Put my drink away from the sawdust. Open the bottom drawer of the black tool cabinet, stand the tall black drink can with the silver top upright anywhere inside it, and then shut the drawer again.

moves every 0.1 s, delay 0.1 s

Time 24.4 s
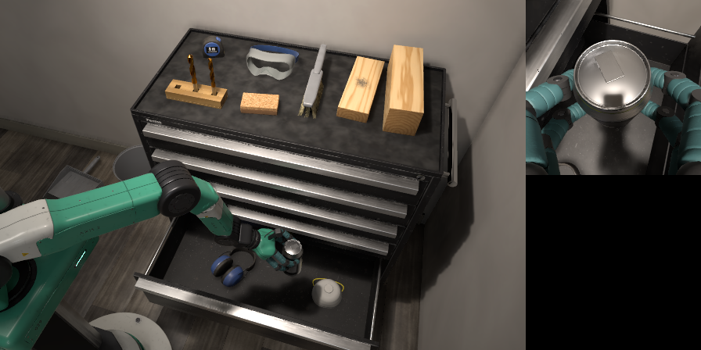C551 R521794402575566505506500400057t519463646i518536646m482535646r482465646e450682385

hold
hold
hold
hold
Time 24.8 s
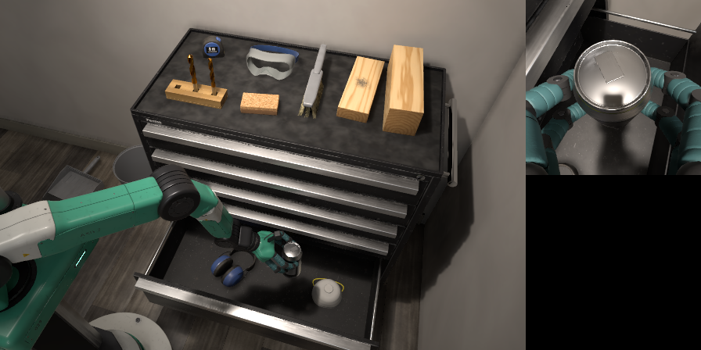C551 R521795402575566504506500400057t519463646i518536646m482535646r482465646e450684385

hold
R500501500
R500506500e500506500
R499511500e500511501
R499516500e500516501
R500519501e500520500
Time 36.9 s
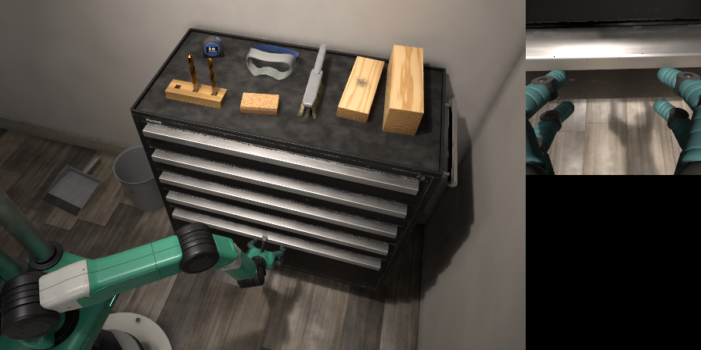C551 R503834428521567571596500472086t518448647i518550647m482551647r482449647e458724371

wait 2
R499500496t500488500i500512500m500512500r500488500
R497500491
R495497484
R493493478499500500500
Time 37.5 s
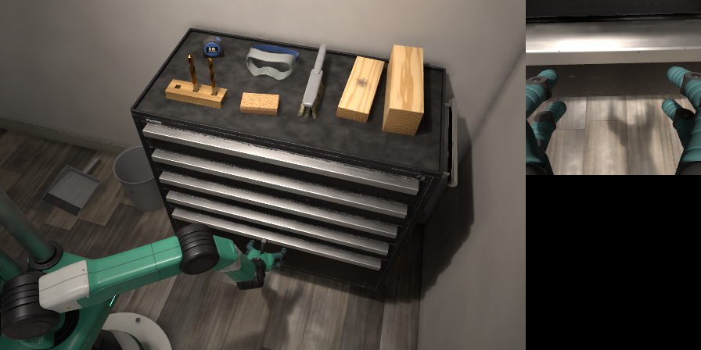C551 R502833425521567571596500472106t518438647i518561647m482561647r482439647e459723370

R492487470498500501500
R490481464497500501500
R489476461496500501500
R488473462495500501500
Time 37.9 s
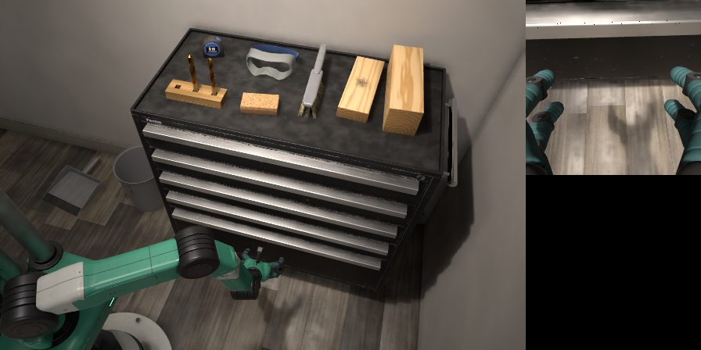C551 R498826410521570568596499471109t518437647i518562647m482562647r482438647e461711361

R489475466495500502500
R491479472496500502500
R494485480
R496490487498499501500
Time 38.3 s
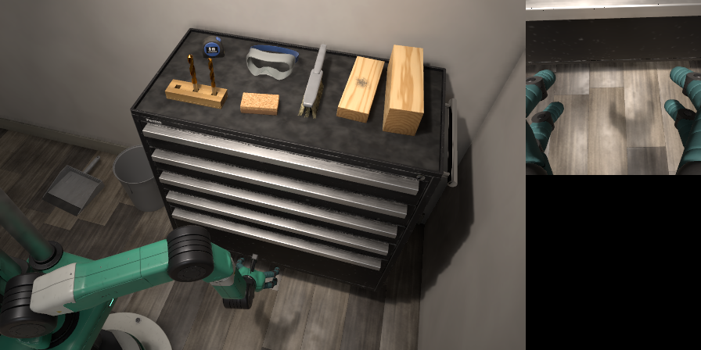C551 R494817398520574565596499471109t518437647i518562647m482562647r482437647e460699353

hold
hold
R500500500
hold
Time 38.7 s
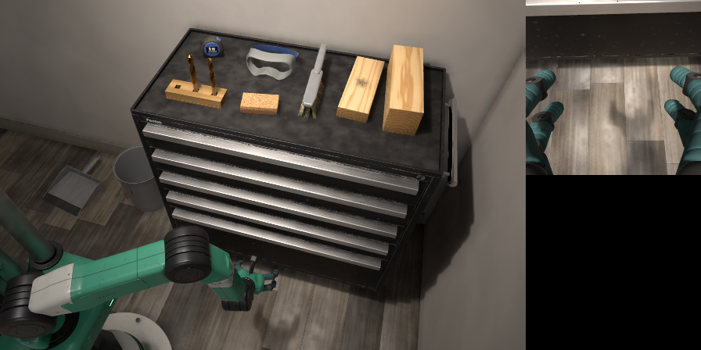C551 R494816397519575564596500472109t518437647i518562647m482563647r482437647e459697353

hold
hold
hold
hold
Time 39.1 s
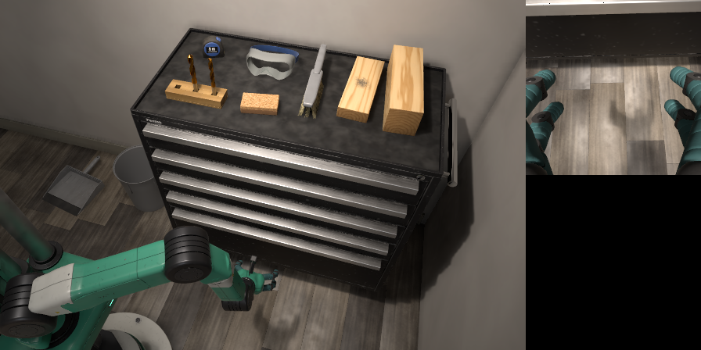C551 R494816397519575564596500472109t518437647i518562647m482563647r482437647e459697352

hold
hold
hold
hold
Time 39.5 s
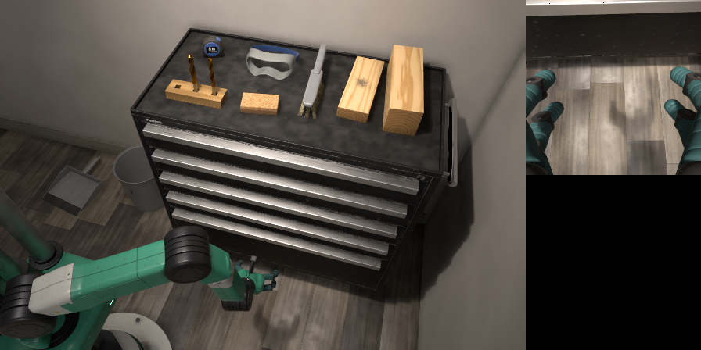C551 R494816397519575564596500472109t518437647i518562647m482563647r482437647e459697352

done
